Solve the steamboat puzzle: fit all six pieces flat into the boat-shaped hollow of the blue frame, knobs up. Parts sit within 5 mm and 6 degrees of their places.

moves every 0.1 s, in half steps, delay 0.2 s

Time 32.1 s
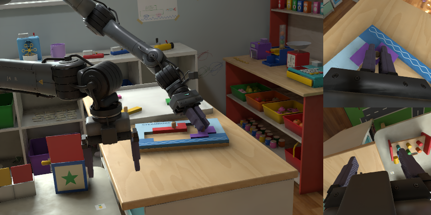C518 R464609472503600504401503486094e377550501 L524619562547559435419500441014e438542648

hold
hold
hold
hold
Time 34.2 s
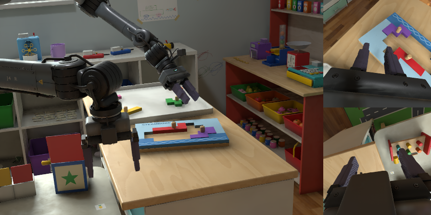C518 R464609472503600504401503486094e377550501 L517607600552561441425500434036e428526681

L481498604502492502500
L481500602502492502500
L481502602500492500500
L483502605500492500500
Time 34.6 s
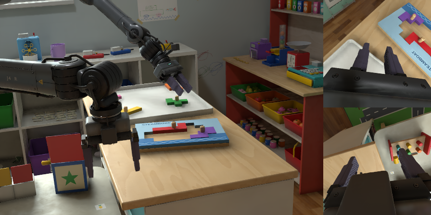C518 R464609472503600504401503486094e377550501 L513606624555563444429500430036e423515691

L480502606502494502500
L483502605502494502500
L483504603502492500500
L481506604502492500500
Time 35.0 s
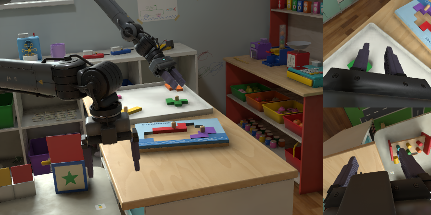C518 R464609472503600504401503486094e377550501 L508607647557564448433500426036e421504697

L479508604502492500500
L481508604502492500500
L481508604502492502500
L481510604502492502500
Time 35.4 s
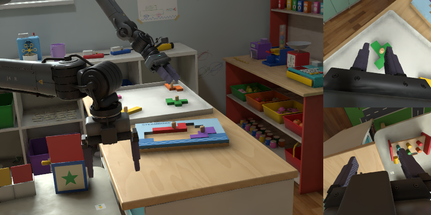C518 R464609472503600504401503486094e377550501 L504608670559565452437500422036e420498699

L481512604502492502500
L481512602502492500500
L482510596502494500500
L483510582500494502500
